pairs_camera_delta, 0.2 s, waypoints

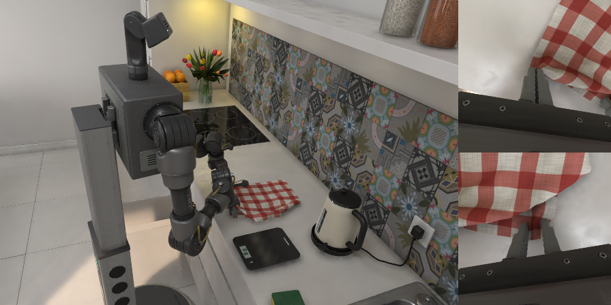R 16 257 1465, 22 76 61, 49 46 -74, 22. L -40 120 1611, 12 81 58, 49 46 -74, 2. Base. Camera 1323, 6 -87 -50

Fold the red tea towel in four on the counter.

R: position x=-5 y=+4 z=-3 rotation rx=-0.2 ry=-0.1 rz=+0.2 | L: position x=+0 y=+0 z=+0 grip=-2 | base forward=+0 left=+0 turn_left=+0.0
